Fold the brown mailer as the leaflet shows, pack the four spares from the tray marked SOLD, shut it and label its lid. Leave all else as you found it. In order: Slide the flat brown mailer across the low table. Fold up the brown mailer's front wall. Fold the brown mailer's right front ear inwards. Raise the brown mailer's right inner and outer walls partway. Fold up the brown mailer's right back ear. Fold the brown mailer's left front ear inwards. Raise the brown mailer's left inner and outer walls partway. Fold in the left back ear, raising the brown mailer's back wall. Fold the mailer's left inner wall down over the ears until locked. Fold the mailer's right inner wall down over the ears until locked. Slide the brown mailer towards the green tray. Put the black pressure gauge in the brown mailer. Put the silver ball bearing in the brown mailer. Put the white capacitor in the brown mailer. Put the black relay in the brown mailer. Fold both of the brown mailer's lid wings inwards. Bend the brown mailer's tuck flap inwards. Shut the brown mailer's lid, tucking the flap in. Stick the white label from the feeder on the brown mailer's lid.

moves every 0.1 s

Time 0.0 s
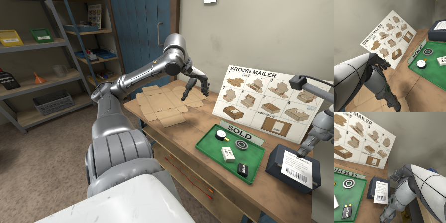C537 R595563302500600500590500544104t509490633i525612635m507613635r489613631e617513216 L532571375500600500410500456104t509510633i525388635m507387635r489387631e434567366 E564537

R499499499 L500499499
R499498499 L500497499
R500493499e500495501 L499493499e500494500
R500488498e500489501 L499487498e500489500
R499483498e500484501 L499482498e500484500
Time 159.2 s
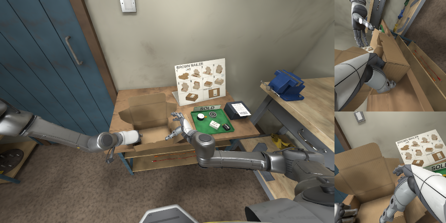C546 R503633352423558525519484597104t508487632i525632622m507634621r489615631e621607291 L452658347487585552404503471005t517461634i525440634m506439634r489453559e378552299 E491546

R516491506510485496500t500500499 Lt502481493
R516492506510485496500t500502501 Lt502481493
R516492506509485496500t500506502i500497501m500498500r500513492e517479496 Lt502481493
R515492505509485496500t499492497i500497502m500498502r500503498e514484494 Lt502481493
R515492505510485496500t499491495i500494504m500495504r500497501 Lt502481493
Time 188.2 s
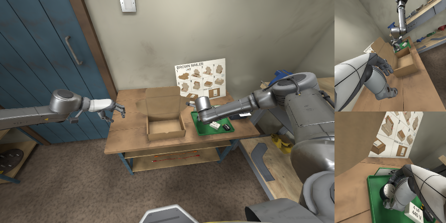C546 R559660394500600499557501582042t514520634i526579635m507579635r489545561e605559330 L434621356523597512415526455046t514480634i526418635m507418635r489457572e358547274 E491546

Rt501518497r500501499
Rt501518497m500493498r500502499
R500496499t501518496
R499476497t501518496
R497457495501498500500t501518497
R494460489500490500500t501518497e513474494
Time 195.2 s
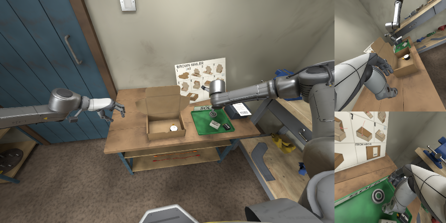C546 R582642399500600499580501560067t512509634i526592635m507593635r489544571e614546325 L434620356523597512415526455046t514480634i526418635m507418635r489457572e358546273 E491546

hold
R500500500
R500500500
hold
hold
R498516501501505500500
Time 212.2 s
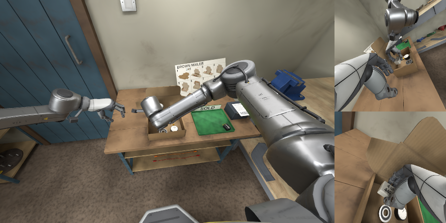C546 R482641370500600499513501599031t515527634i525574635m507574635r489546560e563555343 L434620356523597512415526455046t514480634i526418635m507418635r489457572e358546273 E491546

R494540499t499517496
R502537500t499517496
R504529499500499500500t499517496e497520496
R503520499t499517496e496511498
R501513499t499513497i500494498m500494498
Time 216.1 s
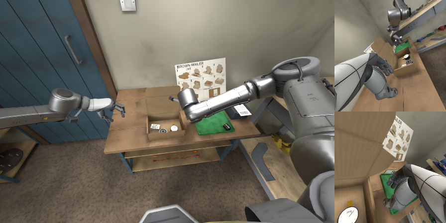C546 R537634375499600500561500579039t514523634i526579636m507579636r489543572e601548333 L434620356523597512415526455046t514480634i526418635m507418635r489457572e358546273 E491546

R558504497499516500500e531496483
R558504496500516499500e529497481
R559506494500515499500e530499479
R559506494500514499500e528498478
R559507494500515499500e525497479
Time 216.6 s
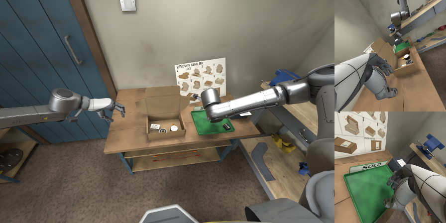C546 R570637373500600499581501558039t514523634i526579636m507579636r489543572e619546321 L434620356523597512415526455046t514480634i526418635m507418635r489457572e358546273 E491546

R557507494500515500500e523496479
R557507493500515500500e521496479
R553506493500514499500e517497482
R533503496500509499500
R511500498
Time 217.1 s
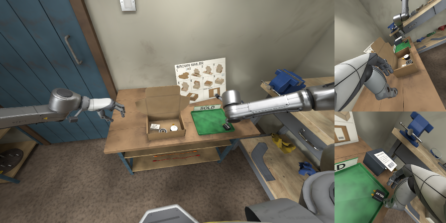C546 R597641371499600499593501536039t514523634i526579636m507579636r489543572e630543311 L433620356523597512415526455046t514480634i526418635m507418635r489457572e357546274 E491546

hold
hold
hold
hold
R499499499
R498499499
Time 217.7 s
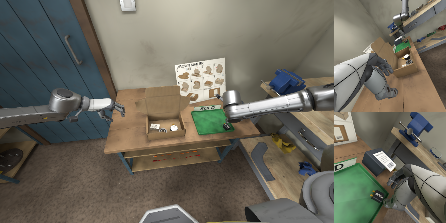C546 R597641370500600499593500536039t514523634i526579636m507579636r489543572e630544311 L433620356523597512415526455046t514480634i526418635m507418635r489457572e358546273 E491546

hold
hold
hold
R499517501500498500500t500497501i500503500m500503500
R498534503500496500500
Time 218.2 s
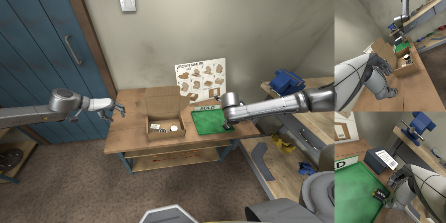C546 R596646371500600499592501538042t514521634i526580636m507580636r489543572e629545312 L434620356523597512415526455046t514480634i526418635m507418635r489457572e358546274 E491546

R499536502t500498500
R499529500e491517509
R500520499
R500512499
R500506498
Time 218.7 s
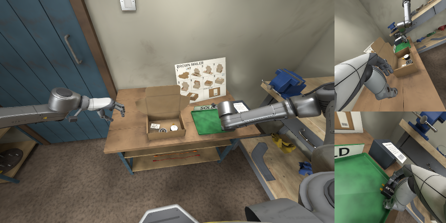C546 R596657372500600499592500540043t514521634i526582636m507579635r489543572e626553315 L434619356523597512415526455046t514480634i526418635m507418635r489457572e358545274 E491546

hold
R501503499
Rt500502500i500497499m500500501
Rt501505500i500494499m500496500
Ri500495500
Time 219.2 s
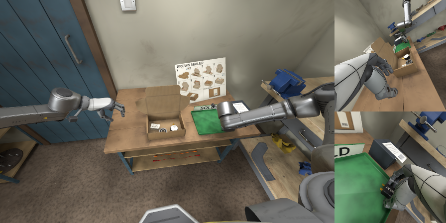C546 R596658372501600500592499540038t514523634i526577635m507577635r489543572e626554315 L434620356523597512415526455046t514480634i526418635m507418635r489457572e358545274 E491546

Rt501504500i500496500m500496500
Rt501504500i500496500m500496500
Ri500496500
Rt501503500i500496500m500496500
Rt501503500i500501500m500496500
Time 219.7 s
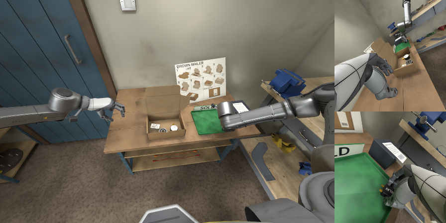C546 R596658372501600500592499540030t515528634i526574635m507573635r489543572e626554315 L434620356523597512415526455046t514480634i526418635m507418635r489457572e358545274 E491546

Ri500499499m500501500r500500499
Rt501509498i499496499m500498499r500500497
Rt501515496i499492498m499495498
Rt501516495i499492498m499493498r500500497
Rt501515496i499491498r500500497
Rt501515496m500493498r500500497
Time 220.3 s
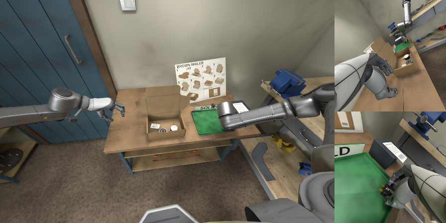C546 R596658372500600500592500540027t515529634i525573635m507573634r489543567e626554315 L434620356523597512415526455046t514480634i526418635m507418635r489457572e358545274 E491546

Rt501515496r500500497
Rt501515496r500500497
Rt501515496r500501497
R500498499t501515496r500501497
R498478499t501515496
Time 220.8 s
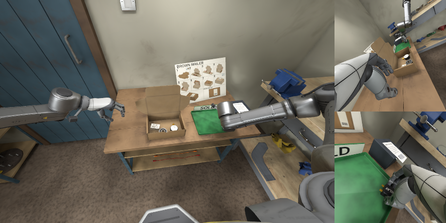C546 R596657371500600499592500540027t515529634i526572635m507573634r489544562e626553315 L434620356523597512415526455046t514480634i526418635m507418635r489457572e358545273 E491546

R491457500500498501500t500515496r500501498
R474458501500489500500t500515496
R458471503500480500500t500515496r500501499e491488508
R449481504500476500500t500515496r499502499e487493514
R445486504500476500500t500515496e484499517
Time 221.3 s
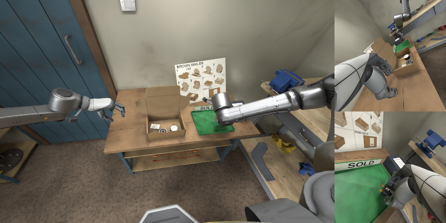C546 R577641373500600500576500565027t515529634i526572635m507573634r489546560e625546316 L434620356523597512415526455046t514480634i526418635m507418635r489457572e358546274 E491546

R444487504500476501500t500515496e482499517
R444486503500476501500t500515496e481497518
R445487502500476501500t500515496
R444489503500476501500t500515496
R444492501500478501500t500515496e475502518
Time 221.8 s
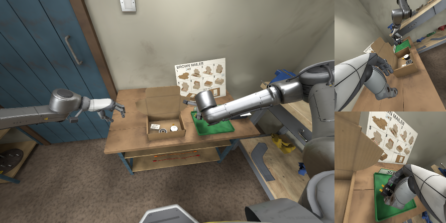C546 R549636375500600499544501590027t515529634i526572635m507573634r488547560e614546325 L434621356523597512415526455046t514480634i526418635m507418635r489457572e358546274 E491546

R444495500500479500500t500515496e471503520
R443498498500480500500t500515496e468505520
R444500496500481501500t500515496e468507518
R444501495500480501500t500515496e468508516
R445503496501481501500t500515496e466508515
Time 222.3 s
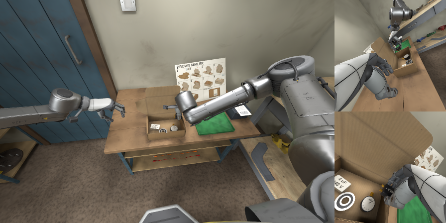C546 R514635373501600499502501600027t515529634i526572635m507573634r488547560e597548335 L434620356523597512415526455046t514480634i526418635m507418635r489457572e358546273 E491546

R452511496501483502500t500515496e467512513
R462521497500487501500t500515496
R479533498500492501500t500515496
R494539499t500515496
R502536499t500515496e494527498
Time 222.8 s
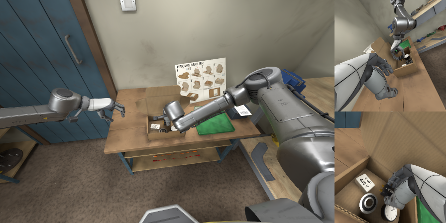C546 R500650372500600499485501599027t515529634i526572635m507573634r488547560e584559339 L434620356523597512415526455046t514480634i526418635m507418635r489457572e358546273 E491546

R503528499t500515496
R502520499t499515496
R502515499t500511498i499494499m500495499
R502509499t500504499i500498500m500498499
Rt500499500i500501500m500500499
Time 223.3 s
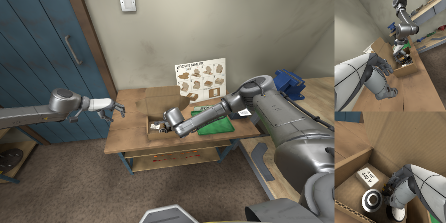C546 R500658373500600500485500599028t515529634i526573635m507574635r488547560e583566338 L434620356523597512415526455046t514480634i526418635m507418635r489457572e358546274 E491546

hold
Rt500499500i500501500m500501500
Rt500499500i500501500
Rt500497500i500503500m500503500
Rt499496500i500504500m500504500
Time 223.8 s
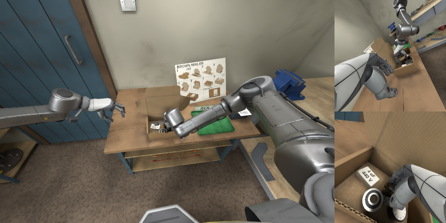C546 R500659372500600499486500599034t515526634i526575635m507576634r488547560e583567338 L434620356523597512415526455046t514480634i526418635m507418635r489457572e358546273 E491546

Rt500497500i500503500m500503500
Rt500498500i500502500r500498505
Rt500499500r500499505
Ri500501500r501499506
Rt500499500m500501500r501499506
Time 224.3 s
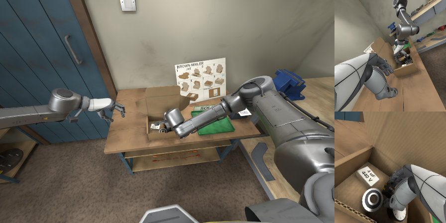C546 R500659372500600499486500599039t514523634i526578635m507578634r489546565e583567338 L434620356523597512415526455046t514480634i526418635m507418635r489457572e358546273 E491546

Rm500501501
Rr500498504
hold
hold
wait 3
R502484499
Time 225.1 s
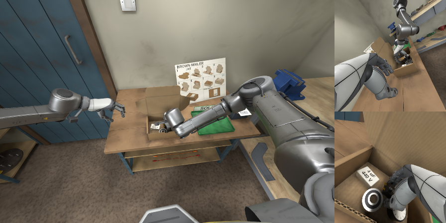C546 R501658372500600499486501599040t514523634i526579635m507579635r489543571e583567338 L434620356523597512415526455046t514480634i526418635m507418635r489457572e358546273 E491546

R502467499e505477503
R502452499e505465504
R503446498500499500500t500497500i500503500m500502500e508461502
R507453497504491500500e519467496
R511465495508483501500e527477491
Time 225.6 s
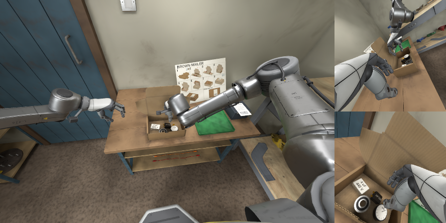C546 R503634372499600504477496597044t514520634i526581635m507581635r489543571e590550338 L434620356523597512415526455046t514480634i526418635m507418635r489457572e358546273 E491546

R515474493510478501500e534487487
R516478493511475502500e540493482
R518481493512474502500e542495478
R519482494512474502500e541496475
R520482497512474502500e539496473
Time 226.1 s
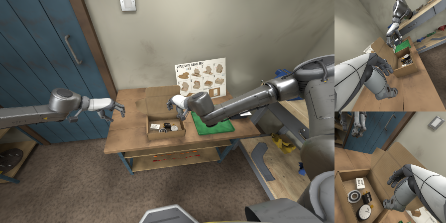C546 R511622370489597524436475573045t514520634i526582635m507581635r489543571e610544328 L434620356523597512415526455046t514480634i526418635m507418635r489457572e358546273 E491546

R522483501512474503500e538498471
R526483506512474503500e538505468
R529484510512474502500 L502498500502501500500
R530484513512473502500 L509492506508508499500
R531485516512474502500 L516485512514515498500
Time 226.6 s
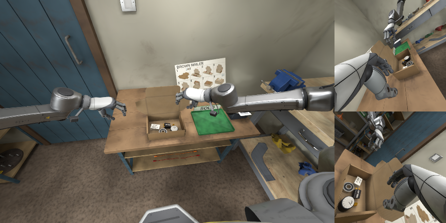C546 R524612375471588536412460526045t514520634i526582635m507581635r489543571e630549311 L436618359525595517412530464046t514480634i526418635m507418635r489457572e358548274 E491546

R533487517512474502500 L519482516518518497500
R532487517512474502500 L520482516518519497500
R527487517512475502500 L519482515518519497500
R520488518512475502500 L519482516518518497500
R509493519512474502500 L518486517518518497500
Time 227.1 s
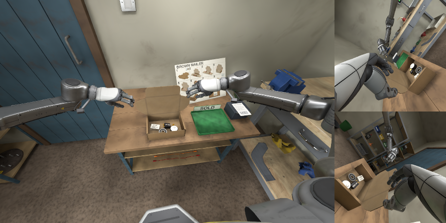C546 R536605385450578536414457473045t514520634i526582635m507581635r489543571e632563306 L447608369540584537409539509046t514480634i526418635m507418635r489457572e363558281 E491546

R499497521512474502500 L518489520518518497500
R490502522512474502500 L519495531518518497500
R485503521511476501500 L521499538516517497500
R489502513507485500500 L514500526510510498500
L505499507
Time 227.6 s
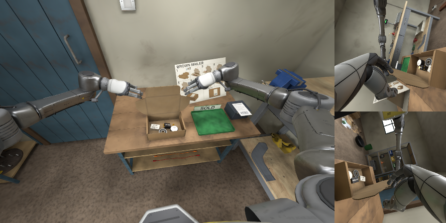C546 R532606393435571527433463436045t514520634i526582635m507581635r489543571e614569320 L457606383555571544418537543046t514480634i526418635m507418635r489457572e378567295 E491546

R499497497501500500500
L499498496
R499502500 L499502499
R497513502499500500500 L502512501
R496522502 L504522502499499500500
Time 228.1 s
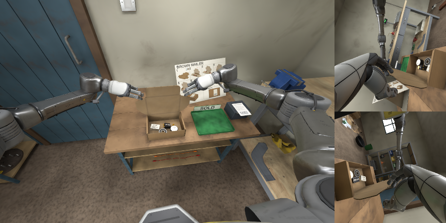C546 R531609394435571527433463436045t514520634i526582635m507581635r489543571e613570322 L457609384554571545417537543046t514480634i526418635m507418635r489457572e379568296 E491546

R496526501499499500500 L505526501
R496524499499500499500t500501501i500499501m500498500 L505524499499499500500t500497500i500501500m500502500
R497514497496505499500t501504501i500496501m500496500 L503514497496495500500t501496500i500504500m500505500
R498503495493509498500t500504500i500499500m499498500 L503502495493490499500t500499500i500501500m500501500
R499497494492511498500t500507499i500498499m499497499r500501498 L502497494492488499500t500495499i500502500m500501499r500500499
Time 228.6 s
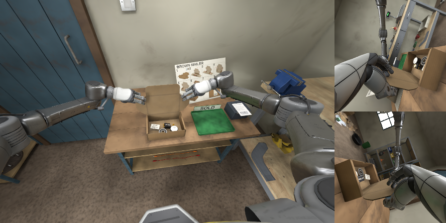C546 R529618394439574526427459445040t514523634i526579636m507579636r489543571e611575321 L460618383550574544414540531041t514478634i526421635m507421635r489457572e380574295 E491546

R498496494492512498500t500501500i500498500m500498500r500500501 L502497494492489499500t501490499i499503500m500503499r500500497
R498497495492512498500i500499500r500500501 L502497495492489499500t501484497i499506499m500507498r500500497
R498497494492511499500t500506499i500497500m500496499r500499500 L502497495492488499500t501487497r500500497
R499498494492511499500t501509498i499496499m499496498r500500497 L502498495492488499500t500492498i500503499m499505499r500500497
R499498494493512498500t501508498i500497499 L503498494492488500500t500495499i500502500m499506499r500500497
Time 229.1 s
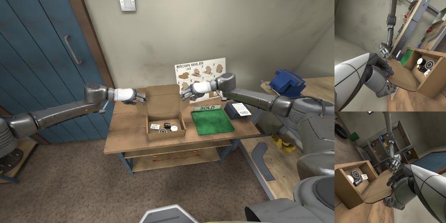C546 R529617391447581527416455469035t515526634i525575635m507578635r489543569e618573317 L461617381542580542411545504027t516468633i525426634m507423634r489457567e375571291 E491546

R496498492495515497500t500507499i500498499m499496499r500500497 L505498493494486502500t500493499i500503500m499507499r500500497
R494498490498517496500t500507499i500498500m500495499r500500497e516487489 L507498492497484503500t500492499i500503500m500507499r500499497
R494498488500517495500t500508499m500494499r500500497 L508499491499482504500t500491498i500503500m500506499r500499497
R493499489500517495500t500510498i500497500m500494499r500500497 L510500491499482505500t500490498i500503500m500506499r500499497
R491500490501517495500t500505499i500499500m500497500r500501497 L511500493499483505500t500490498i500503500m499506499
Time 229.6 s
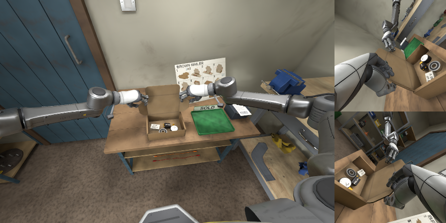C546 R527617387465585538407463499027t515530633i525572635m507574634r489543565e627565312 L464617378522585548411537473019t516465633i525431634m507428634r489455562e371561290 E491546

R489500491502517495500t500504499r500501497 L513500494500484505500t500490498r500499498
R488499491502516495500t500504499m500499500 L513499494501484506500t499491497i500503499m500505499
R488499491502515495500t500506499i500499500m500498500r500501498 L513499495501485506500t499492498r500498499
R487499493501511497500t500508499i500498500 L513499497499489503500t500495499i500501500m500502500
R487498496499506499500t500509498i500497499m499497499r500501499 L512498499498494501500t499499500i500498501m500499501
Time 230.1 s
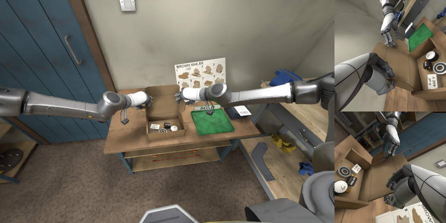C546 R522618384482586548407469521024t515531633i525571635m507571634r489545562e624547317 L469618376503586551418531452011t517461632i525434633m507434633r489453560e379542300 E491546

R491498498t500510497r500501499 L508498499499497500500t498510502i501495502m500496502r500503511
Rt500508497r500502499 L504499499t498511502
R498498498500500500500t500509498i500497500m500497500 Lt498510502r500503508
Rt500508499 Lr500500503
R499499499t500507499m500497500
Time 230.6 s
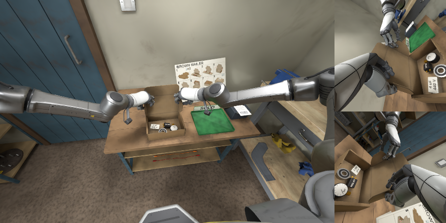C546 R520617383483587547408469524012t517538632i525567634m506567633r489547560e622544319 L471618376502587550419531450029t514475635i526429635m507430635r489457571e381541302 E491546

Rt499492503i500504502m501503502r500497508 Lt500499499
Rt498490503 Lt501497499
Rt498490502r500499507 Lt501496499
Rt499495500i500501500r500499505 Lt501494499
Lt501494499
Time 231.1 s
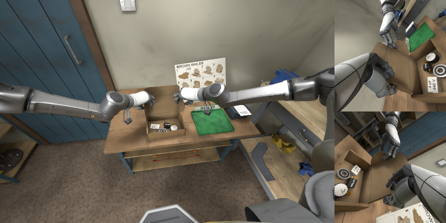C546 R520617383483587547408469523028t515526635i525571636m507570635r489544570e622544319 L471618376502587550419531450028t515474635i526429635m507430635r489456572e381541302 E491546

Lt501493499
R495498498500501500500t500502500 L504497499500499500500t501493499
R488497497499503500500i500501500m500502500 L510496500499497500500i500499500m500498500
R485497499498505500500t501504499 L513496503497496499500
R485497501497505500500t501505499 L514497505496495498500m500499500
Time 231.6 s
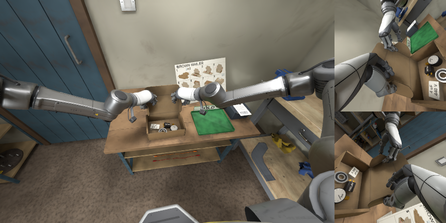C546 R515617383485588545409470529030t514525635i525572636m507572635r489543571e618541322 L475617377501588547422530445027t515471634i526429635m507428635r489456572e385539304 E491546

R484498501496505500500t501506499 L514498505497495498500
R484498501496505500500t501506499 L514498505497495498500t501495499
R489498501497504500500t501507499 L509498503
Rt501506499i500501500 L504498501499499500500i500499500m500499500
R504498497501502500500t501503499i500503500m500503500 L495498496500498500500t500499499i500497500m500497500
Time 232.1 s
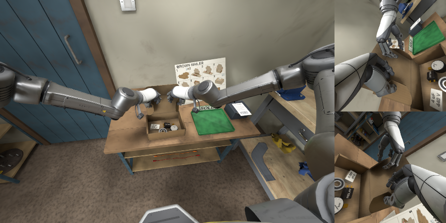C546 R511617384488590542411471536027t515529634i525572636m507572635r489543571e610535327 L480617379500590543426529440026t515470634i526428635m507428635r489456572e391537308 E491546

R514498494502504500500t501504499i500501500m500501500 L486499491501496501500t500497499i500499500m500499500e492497495
R520497494502505500500t500499499i500503500m500503500 L481498489502495501500t500502500i500497500m500497500e490496493
R521497496501504499500t499496500i500504500m500504500 L480497490502495501500t499506500i500496500m500495500
R521496499501502499500t499494500 L478496493t499507500
R521493502t499495500 L477494495t499506500i500497500
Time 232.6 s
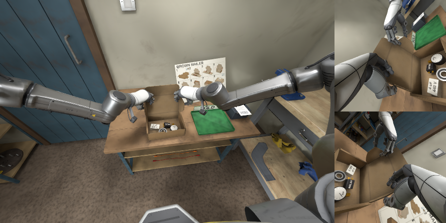C546 R522615383491589545414471541036t514525634i525577636m507577635r489543571e617534321 L469615375496589545430530435037t514475634i526423635m507422635r489456572e385535304 E491546

R519481497496503502500e513485486 L480481491497497497500t500502500
R517464490491506506500t500501500i500499500m499499500e512469482 L483464485493494492500i499500500m500501500
R510459489490509509500t501504501i500495500m499495500 L485464488491493488500i500501500
R501465494491511510500i500494500m500495500 L487477497490494486500
R494474501492512510500t501504500m500495500 L488490506490495485500
